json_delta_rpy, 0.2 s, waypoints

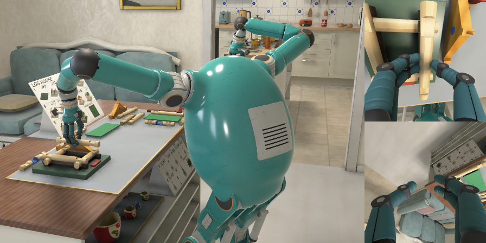R 405 -399 285, 27 -12 -95, 1 99 -12, 32, tips 0 -25 145, 12 24 147, -12 24 147. L 379 477 101, 9 -11 -99, 58 -80 14, 17, tips 0 18 145, 12 -16 146, -12 -16 147. Base. Camera -1129 1068 669, 77 -57 -30, -60 -80 -1

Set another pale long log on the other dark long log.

{"right": {"position": {"x": 0.1, "y": 0.0, "z": -0.1}, "thumb": {"thumb_x": 0.0, "thumb_y": 0.1, "thumb_z": 0.0}, "index": {"index_x": 0.0, "index_y": -0.1, "index_z": 0.1}, "middle": {"middle_x": 0.0, "middle_y": -0.1, "middle_z": 0.1}}, "left": {"position": {"x": 0.0, "y": -0.1, "z": -12.0}, "rotation": {"roll": -0.5, "pitch": 0.1, "yaw": 0.5}, "grip": 0.02, "thumb": {"thumb_x": 0.0, "thumb_y": -10.6, "thumb_z": -4.3}, "index": {"index_x": 0.0, "index_y": 8.2, "index_z": -2.6}, "middle": {"middle_x": 0.0, "middle_y": 8.4, "middle_z": -2.7}}, "base": {"forward": 0.1, "left": 0.0, "turn_left": 0.0}}
